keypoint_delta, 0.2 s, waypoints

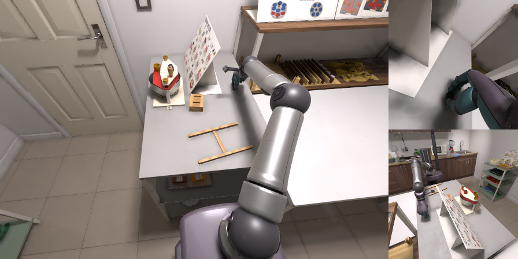R 237 618 805, 0 100 0, 3 0 100, 16, tips 15 29 124, 24 60 126, 6 60 126, -9 40 59, -21 39 53. Base. Camera 634, 0 78 62, 100 0 0

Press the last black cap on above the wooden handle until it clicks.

R496489497501500515500500485t501510497i499494498m501494497r500501498l500501499 B500500500
